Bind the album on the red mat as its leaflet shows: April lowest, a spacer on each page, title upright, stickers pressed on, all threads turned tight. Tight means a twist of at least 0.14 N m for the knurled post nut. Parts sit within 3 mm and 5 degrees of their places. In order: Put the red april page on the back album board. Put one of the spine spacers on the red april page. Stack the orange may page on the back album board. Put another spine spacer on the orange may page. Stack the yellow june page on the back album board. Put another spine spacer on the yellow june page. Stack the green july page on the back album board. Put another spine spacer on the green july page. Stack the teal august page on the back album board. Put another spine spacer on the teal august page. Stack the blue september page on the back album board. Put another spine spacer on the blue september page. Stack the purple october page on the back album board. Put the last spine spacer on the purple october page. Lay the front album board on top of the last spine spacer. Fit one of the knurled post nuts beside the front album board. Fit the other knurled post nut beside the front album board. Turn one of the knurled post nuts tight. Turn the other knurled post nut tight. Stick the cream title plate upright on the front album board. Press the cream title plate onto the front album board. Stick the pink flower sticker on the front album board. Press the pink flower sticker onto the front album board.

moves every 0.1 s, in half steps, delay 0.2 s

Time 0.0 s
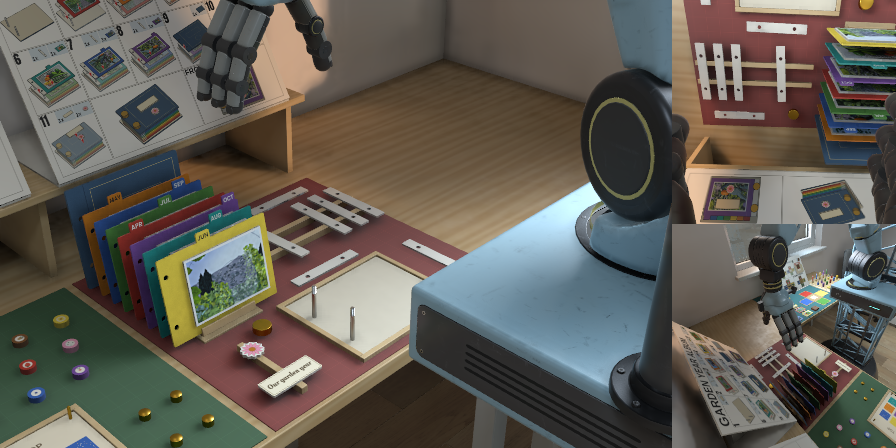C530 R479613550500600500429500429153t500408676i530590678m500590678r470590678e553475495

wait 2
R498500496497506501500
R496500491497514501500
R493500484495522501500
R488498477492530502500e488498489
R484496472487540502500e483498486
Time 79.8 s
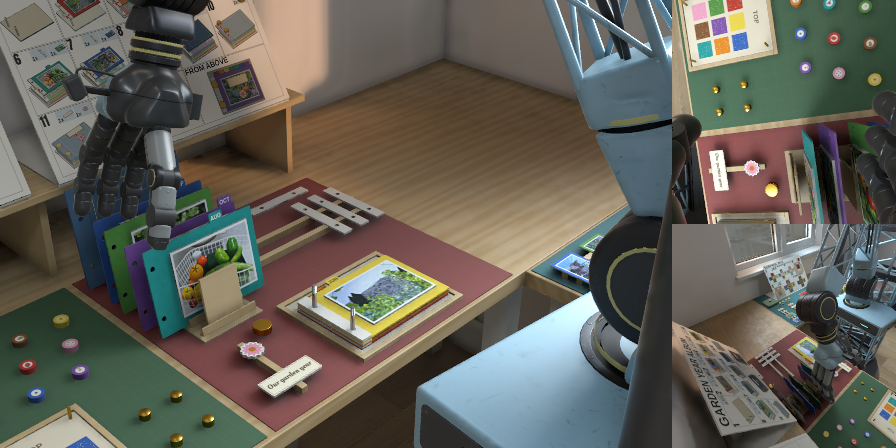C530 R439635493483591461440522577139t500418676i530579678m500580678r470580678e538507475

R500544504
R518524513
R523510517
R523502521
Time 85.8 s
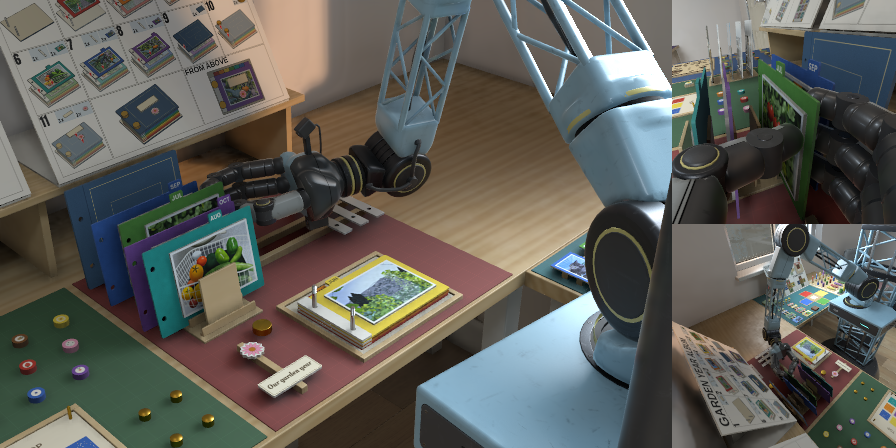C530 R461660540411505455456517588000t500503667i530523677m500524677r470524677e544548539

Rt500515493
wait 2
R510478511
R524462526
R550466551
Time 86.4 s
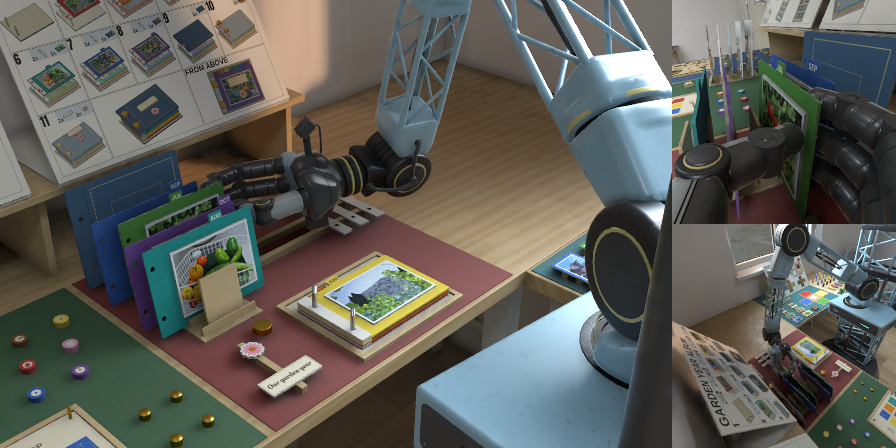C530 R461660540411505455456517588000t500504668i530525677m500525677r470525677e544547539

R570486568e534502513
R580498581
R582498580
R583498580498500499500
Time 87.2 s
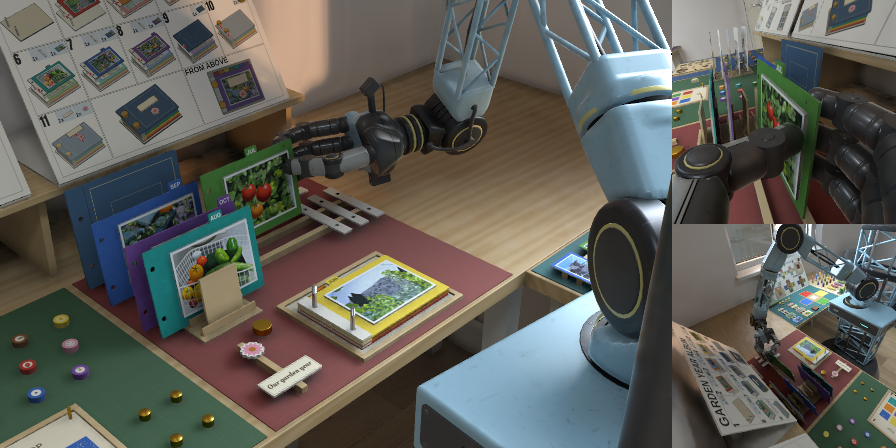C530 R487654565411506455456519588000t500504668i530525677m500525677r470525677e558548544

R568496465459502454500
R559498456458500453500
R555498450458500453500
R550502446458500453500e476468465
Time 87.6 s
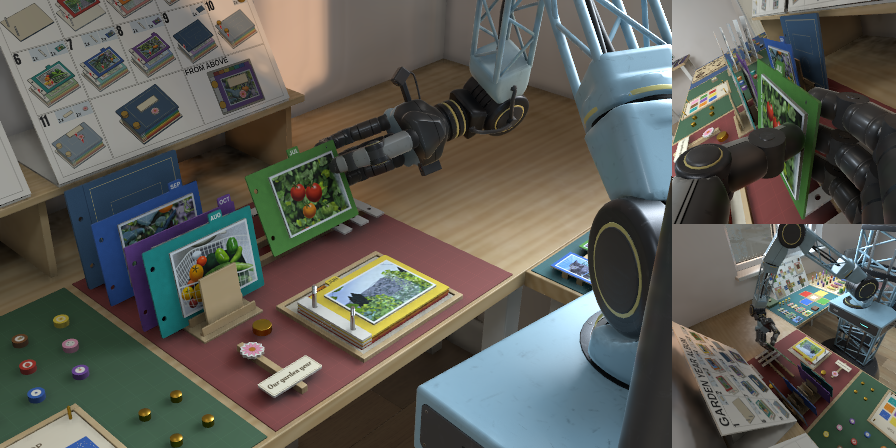C530 R505654563414520453469553579000t500504668i530525677m500525677r470525677e561539538

R544504441458500453500
R537506436458500453500
R534508432458500453500
R532508429458500453500
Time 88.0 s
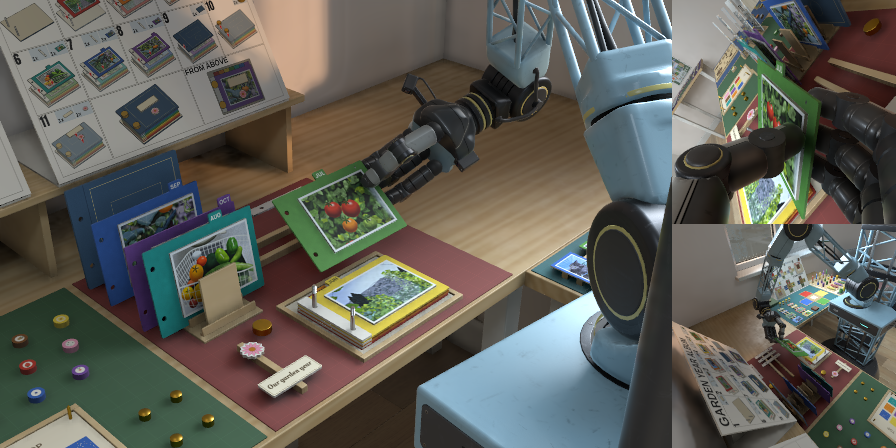C530 R515655552422532446492581559000t500504668i530525677m500525677r470525677e557533531

R525512428459500454500
R514520434468500464500
R500528445478498475500
R495522467489498486500
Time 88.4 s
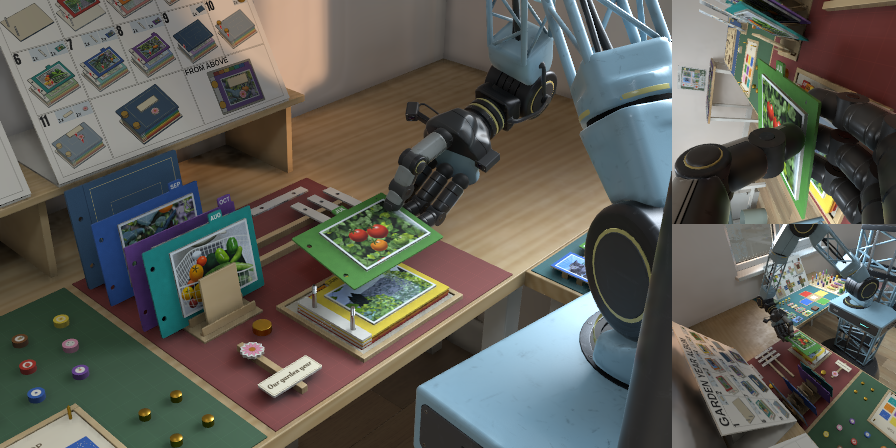C530 R521657540431538438517592536000t500504668i530525677m500525677r470525677e553531527

R497508488
hold
hold
hold
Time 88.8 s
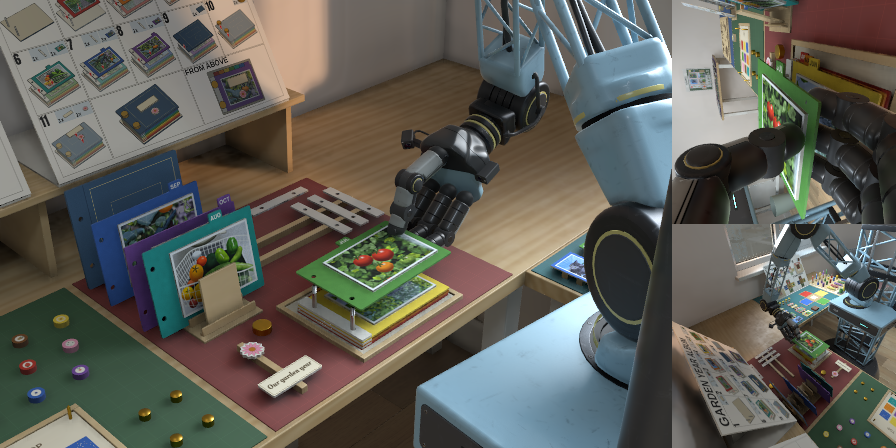C530 R521661533436539434528592527000t500504668i530525677m500525677r470525677e549532527

R500510500
R498520499500498500500
R498522499e486518511
R498516499501500498500
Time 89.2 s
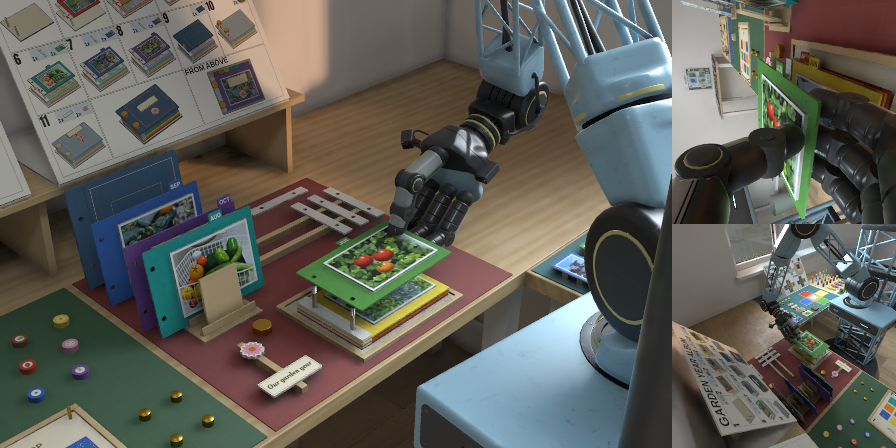C530 R521661533436539434528592527000t500504668i530525677m500525677r470525677e549532527

R499510497505500493500
R499508497511500490500
R497506497514500489500
R495504496512500488500
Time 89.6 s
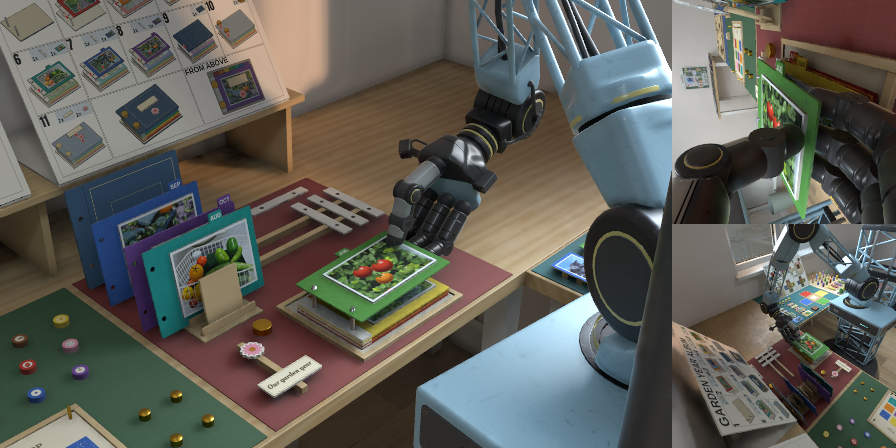C530 R521665532438542434530591529000t500504668i530525677m500525677r470525677e546533527

R498502499
hold
hold
hold
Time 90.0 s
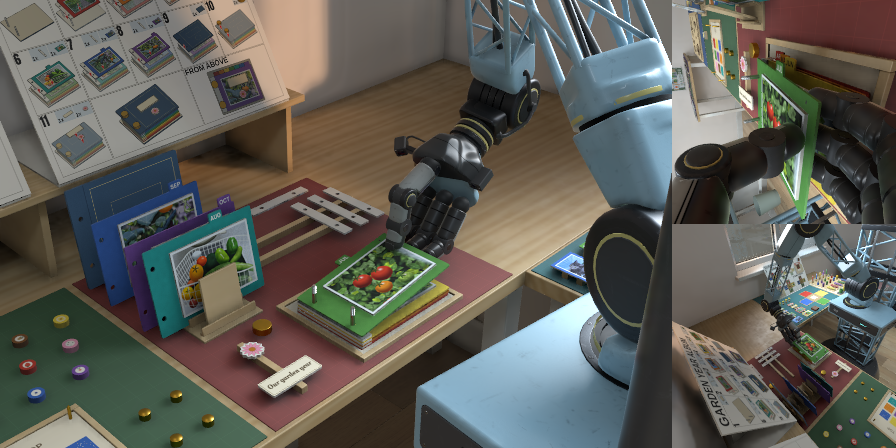C530 R520666532441550437536586535000t500504668i530525677m500525677r470525677e545530523

R505498504t500512493i500488496m500488496r500488496
R510500511t500506497i500495498m500494498r500494498
R523498523t500500499i500501500m500501500r500501500
R531490533503500499500t500499500
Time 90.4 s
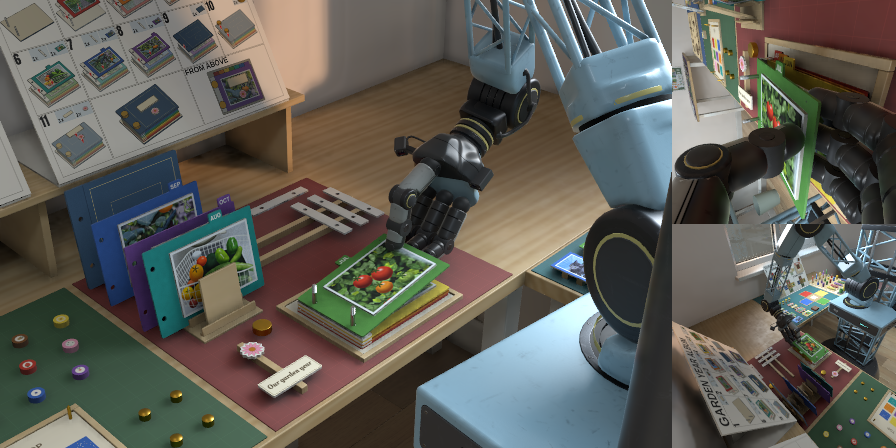C530 R521666532441550437536587535000t500504668i530525677m500525677r470525677e545530523

R525466542508500492500
R507448544515500487500t500502499i500499500
R476460549527500475500t500495502
R452490553538500464500t500486505
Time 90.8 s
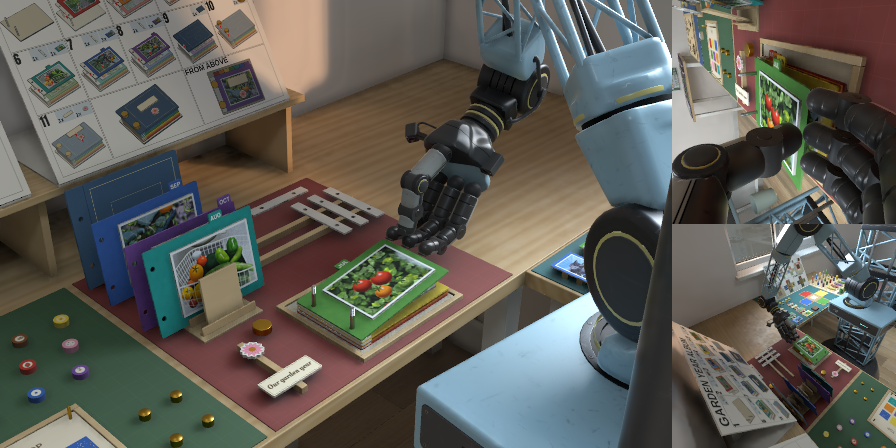C530 R525661540443555439539583539000t500503668i530526677m500526677r470527677e548526520

R439510554542500460500t500480507i500499501m500499501r500499501
R440514552542500460500t500482506m500498501r500498501
R440516552543500458500t500488504i500498501e473470433
R437514553545500457500t500493502i500498500m500497500r500497500e488472444
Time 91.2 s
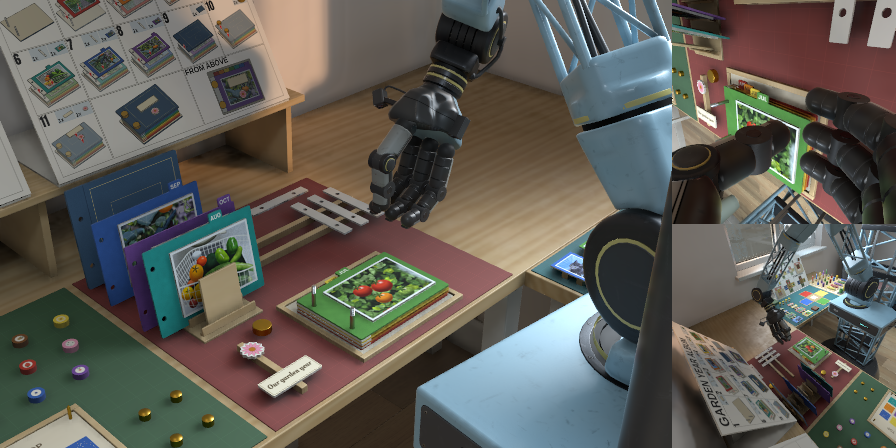C530 R517661550458579455555562556013t500490673i530525678m500526678r470526677e542520508

R436514555547500458500i500497500m500497500r500497500e485482454
R437518553546500459500i500497500m500497500r500497500e467496461
R443524545540500465500t500498500i500497500m500497500r500497500e448510470
R454528534532500473500i500497500m500497500r500497500
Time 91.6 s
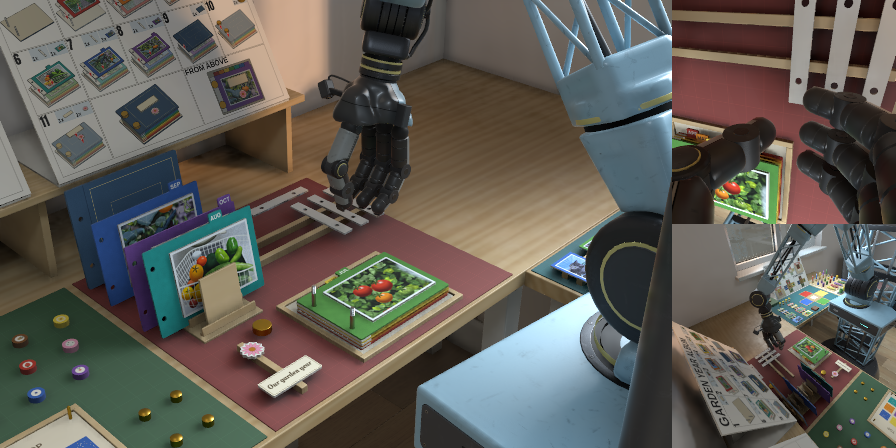C530 R504665562488598484569520570019t500481676i530522678m500522678r470523678e536515496

R474522519520500485500i500497500m500497500r500497500
R490512507510498493500
R502502501
hold
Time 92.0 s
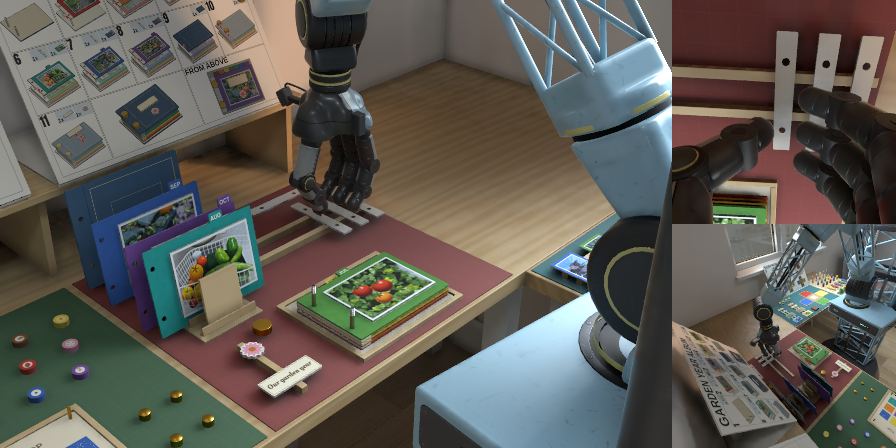C530 R498669567500600499570501572017t500479676i530519678m500519678r470519678e527518492

hold
R502518501
R500532500500502500500
R501534498
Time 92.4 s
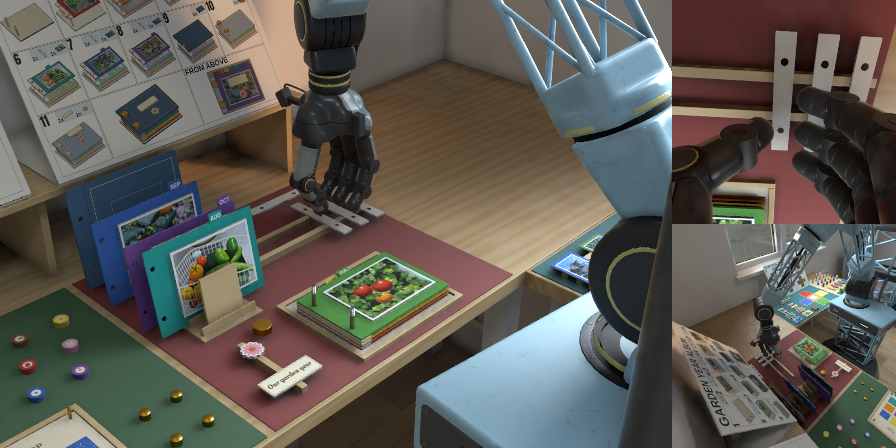C530 R498670568500600499569501572017t500479676i530519678m500519678r470519678e526519492

R501520498
hold
hold
hold
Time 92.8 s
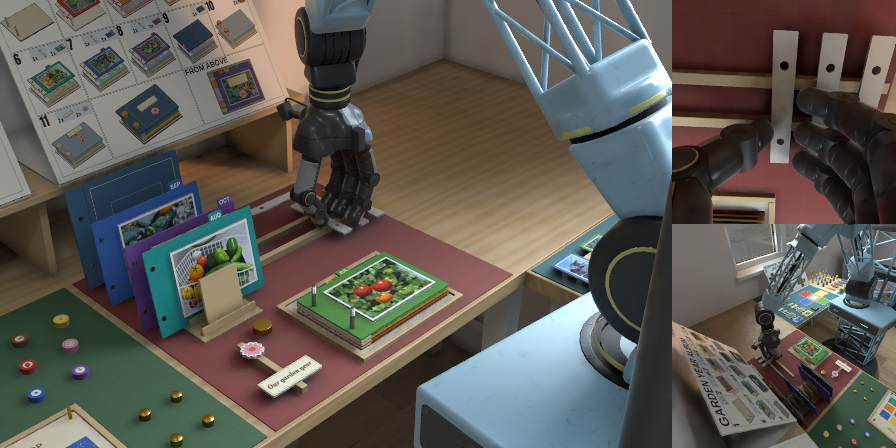C530 R498675567500600499570501571016t500479676i530519678m500519678r470519678e524521495

R500504500t500503500i500497500m500497500r500497500
Rt500504500i500495500m500495500r500496500
Rr500495500
Rt500505500i500495500m500495500r500495500
Ri500495500m500495500r500495500
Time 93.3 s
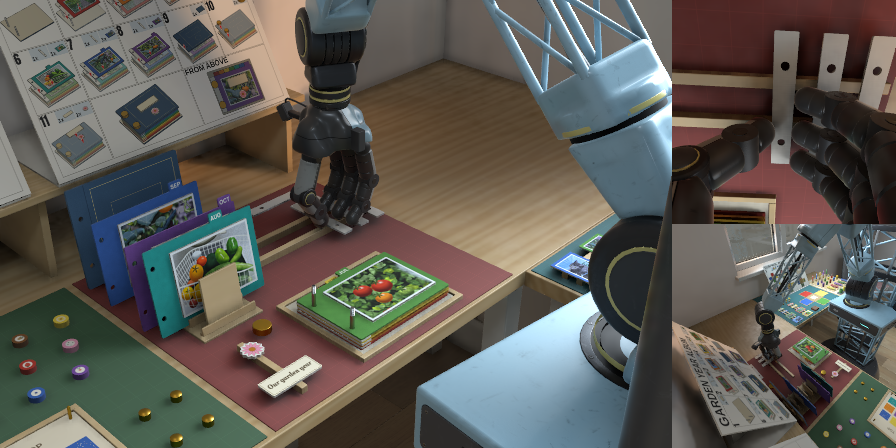C530 R498675567500600499570501571011t500481676i530515678m500515678r470516678e525521495

R502502501t500505500i500495500m500495500r500495500
R502492501t500505500i500495500m500495500r500495500
R501480498t500505500i500496500m500496500r500495500
R503468477t500505500i500497500m500497500
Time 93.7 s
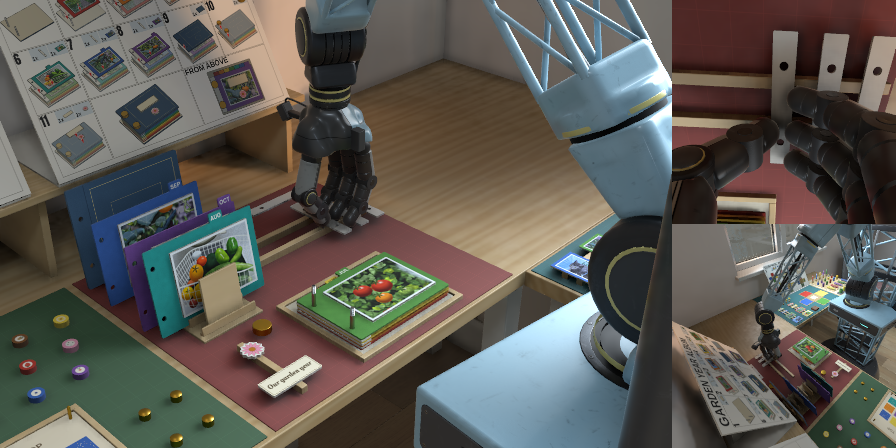C530 R498675567500600499570501571001t500485676i530510678m500510678r470510678e525520494

R508468453t500501500i500499500m500499500r500499500
R511472426t500504498i500497499m500497499r500498499
R513480407t500508496i500495498m500494497r500496498
R515484397t500510496i500494498m500493497r500495498
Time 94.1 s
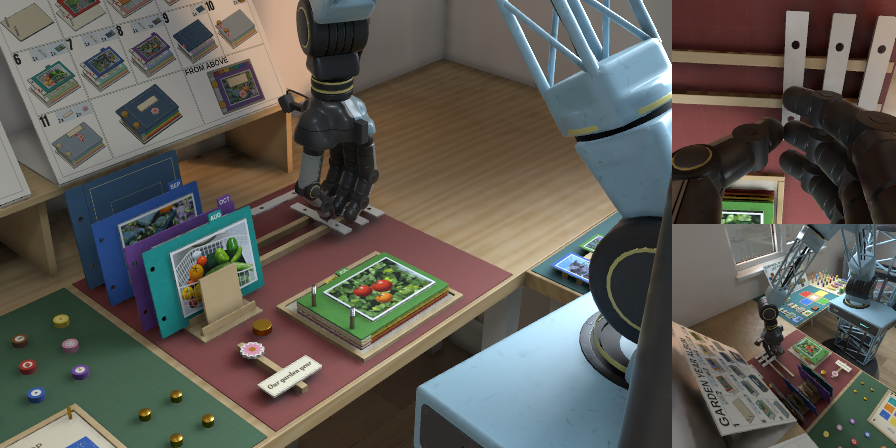C530 R499669561500600499570501571000t500488676i530507678m500509679r470507678e527517490

R516486395
R516486395t500503499i500501501m500496499r500501501
R516486395t500500499i500503501m500497499
R515486393e550468446
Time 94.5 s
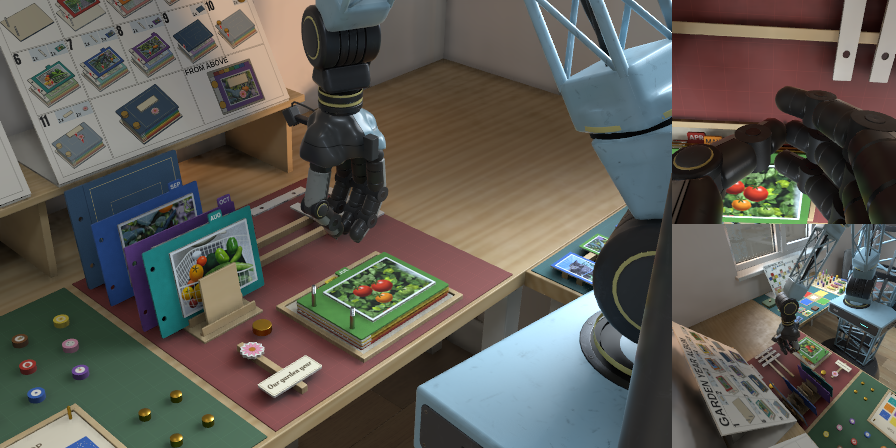C530 R503666538500600500570500572000t500490675i530502676m500509679r470503676e536507474

R514486395t500501499e560470454
R516486395e568472460
R514488399e566476466
R508496414e546484475
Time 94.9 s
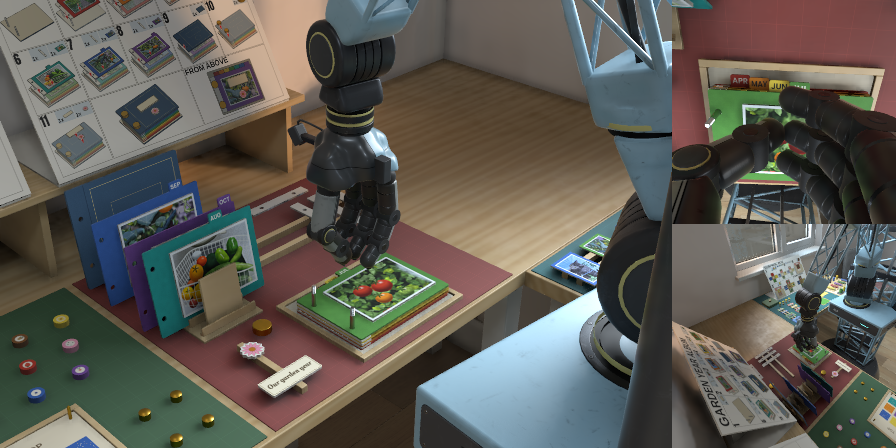C530 R506663519500600500570500572000t500489675i530505677m500509679r470505677e545502465

R501504433e523492484
R497508462
hold
hold
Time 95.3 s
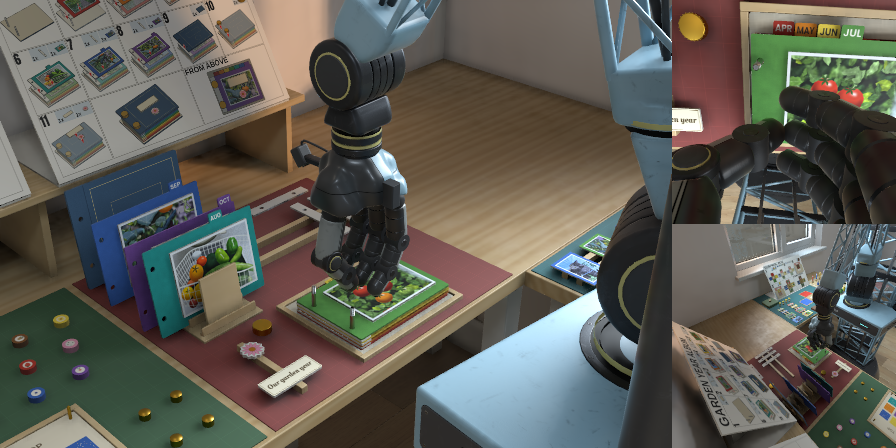C530 R507663502500600500570500572000t500489675i530505677m500509679r470505677e555498459

hold
R500500500500500500500
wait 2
R498500523t500502500i500501500r500502500
R494502548t500497501i500506501m500502500r500507501
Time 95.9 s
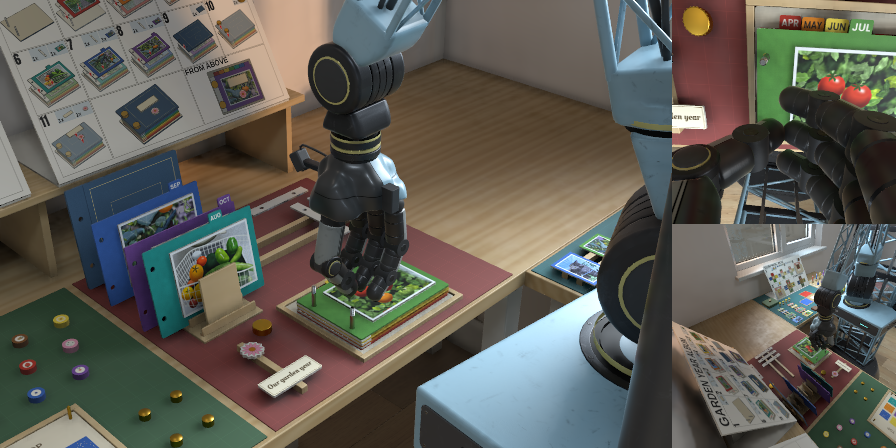C530 R507663502501600500570500572000t500489675i530505677m500509679r470505677e554498459

R490504577t500492501i500512501m500508500r500512501
R489506594t500491501i500512501m500509500r500512501
R488506606t500493500i500509500r500508500
R487506608m500504500
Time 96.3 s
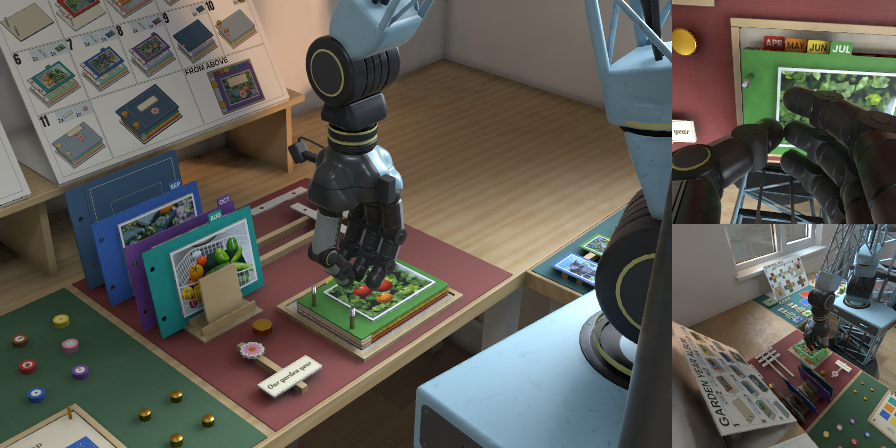C530 R505664513501600499570500572005t500485676i530512678m500513678r470513678e549501466

R487506608
R488506606
R488508606
R488506606
